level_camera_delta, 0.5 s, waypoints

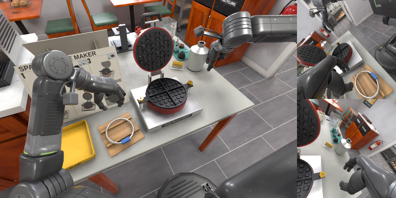R 272 372 508, 0 100 0, 31 0 95, 37, tips 16 21 124, 24 73 125, 6 73 125, -10 40 65, -21 39 59. L -133 404 307, 0 100 -1, -90 -1 -44, 37, tips 15 -21 124, 23 -72 125, 6 -73 125, -10 -40 65, -22 -39 59. Base. Camera 1394, 0 77 64, 100 0 0

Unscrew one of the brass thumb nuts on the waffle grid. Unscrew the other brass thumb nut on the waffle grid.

R469537511501540500503t499498500i500501500m500501500r500500500l500500500 L539516545501584499503t500502500i500498500m500499500r500500501l501501501 B500500500
